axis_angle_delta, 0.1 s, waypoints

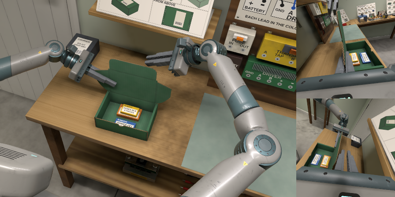R 742 -53 1034, 11 83 -55, 96 5 27, 10. L 708 81 893, 6 -92 -38, -100 -6 -2, 2. Base. Camera -79 -297 1869, 61 18 -78, 34 -94 5

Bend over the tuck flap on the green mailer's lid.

right position: -1.0 4.3 0.0; rotation: -0.21 -0.26 -0.94 0.7
left position: 0.0 0.1 0.0; rotation: 0.14 0.82 -0.56 0.1; gripper: 0.0
base: 0.0 0.0 0.0
